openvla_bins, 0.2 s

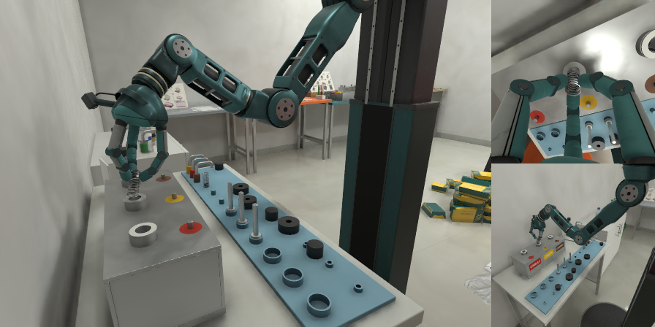R -211 17 537, -17 97 18, 45 -8 89, 16, tips 0 -17 152, 14 8 152, -14 8 152. Base. Camera 376, -4 -95 -31

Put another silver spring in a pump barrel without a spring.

130 130 130 128 128 128 3 128 128 128 128 128 128 128 128 128 128 128 128
